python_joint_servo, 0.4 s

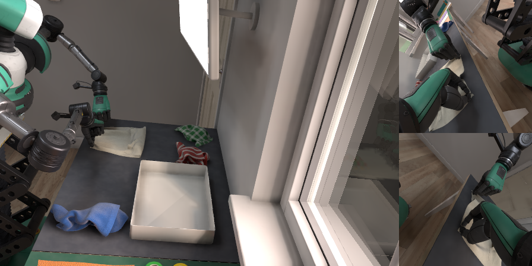R joints 78 29 -92 122 52 -53 6, 351 97 14, 19 1 -98, 3 100 1, 0, tips 16 39 122, 17 53 124, 7 45 64, -10 42 57, -22 41 52. L joints 29 100 -46 130 116 -36 -76, 354 259 13, 17 1 -99, -9 100 0, 0, tips 15 -40 122, 17 -53 123, 7 -45 63, -10 -42 56, -22 -41 51. Torso joints 185. Base. Camera 620 -1323 808, 10 89 -44, 99 -5 13
right.servo_j([1.367, 0.513, -1.597, 2.124, 0.903, -0.925, 0.104])
right.gripper.move(0.000)
right.move_thumb(0.016, 0.039, 0.122)
right.move_index(0.017, 0.053, 0.124)
right.move_middle(0.007, 0.045, 0.064)
right.move_ring(-0.010, 0.042, 0.057)
right.move_little(-0.022, 0.041, 0.052)
left.servo_j([0.513, 1.744, -0.795, 2.266, 2.031, -0.633, -1.330])
left.gripper.move(0.000)
left.move_thumb(0.015, -0.040, 0.122)
left.move_index(0.017, -0.053, 0.123)
left.move_middle(0.007, -0.045, 0.063)
left.move_ring(-0.010, -0.042, 0.056)
left.move_little(-0.022, -0.041, 0.051)
torso.move(0.185)
base.move(0.000, 0.000, 0.000)

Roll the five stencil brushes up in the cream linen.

right.servo_j([1.367, 0.509, -1.597, 2.120, 0.904, -0.925, 0.104])
right.move_thumb(0.016, 0.040, 0.122)
right.move_index(0.017, 0.051, 0.123)
right.move_little(-0.021, 0.041, 0.052)
left.servo_j([0.510, 1.738, -0.797, 2.263, 2.027, -0.632, -1.331])
left.move_thumb(0.017, -0.052, 0.118)
left.move_index(0.019, -0.044, 0.119)
left.move_middle(0.007, -0.044, 0.063)
left.move_ring(-0.010, -0.043, 0.056)
left.move_little(-0.021, -0.041, 0.052)
